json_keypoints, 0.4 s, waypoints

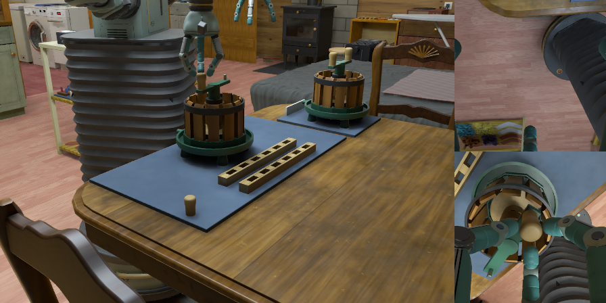R 367 -391 965, -2 -2 -100, -97 23 1, 31, tips 0 -23 146, 20 12 146, -20 12 146. L 413 197 1044, 0 0 -100, 0 -100 0, 142, tips 0 82 147, 71 -41 147, -71 -41 147. Base. Camera 664 -1477 1186, -19 91 -37, 98 20 -1
{"right": {"points": [368.8, -387.8, 1084.5, 391.1, -396.4, 964.2, 341.9, -384.6, 964.9], "thumb": [0.0, -22.8, 145.8], "index": [20.5, 12.0, 146.0], "middle": [-19.7, 12.3, 145.6]}, "left": {"points": [413.5, 197.1, 1164.0, 413.5, 115.9, 1044.1, 413.4, 278.0, 1043.9], "thumb": [0.0, 82.0, 146.6], "index": [71.1, -41.0, 146.5], "middle": [-71.1, -41.0, 146.5]}, "base": [0.0, 0.0, 0.000]}

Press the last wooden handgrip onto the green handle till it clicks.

{"right": {"points": [378.5, -447.4, 1100.3, 403.4, -456.3, 980.0, 349.4, -443.7, 980.7], "thumb": [0.0, -25.5, 146.4], "index": [22.2, 12.7, 146.7], "middle": [-21.5, 12.9, 146.3]}, "left": {"points": [413.3, 197.2, 1164.0, 413.4, 116.0, 1044.1, 413.3, 278.1, 1043.9]}, "base": [0.6, 0.4, 0.001]}
